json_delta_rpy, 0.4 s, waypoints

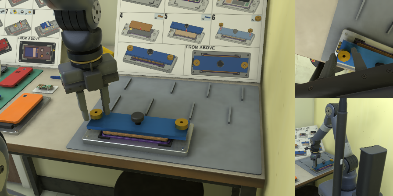R 415 82 55, 1 0 -100, 79 -62 1, 36. Base. Camera -52 -324 458, 73 43 -53, 47 -88 -6

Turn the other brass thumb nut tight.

{"arm": {"position": {"x": 0.1, "y": -0.7, "z": 0.4}, "rotation": {"roll": -0.3, "pitch": 0.5, "yaw": 50.8}}, "base": {"forward": -0.1, "left": 0.0, "turn_left": 0.0}}
